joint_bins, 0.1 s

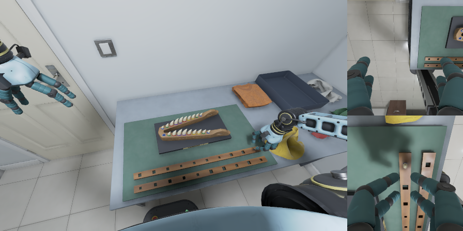R joints 26 95 -64 99 -87 51 2, 322 -503 100, 0 7 -100, -100 0 0, 18, tips 19 -17 131, 19 17 131, -19 17 131, -19 -17 131. L joints 107 60 -86 97 -79 107 -51, 469 300 430, 0 0 -100, 0 -100 0, 112, tips 19 66 131, 19 -66 131, -19 -66 131, -19 66 131. Torso joints 779. Base. Head -12 52. Camera 126 -17 712, 60 -13 -79, -21 -98 0

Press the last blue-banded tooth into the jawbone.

128 128 128 128 128 128 128 40 128 128 128 128 128 128 128 128 128 128 128 128 128 128 128 128 128 128 128 255 128 128 128 128 128 128 128 128 128 128 128 128 128 128 128 128 128 128
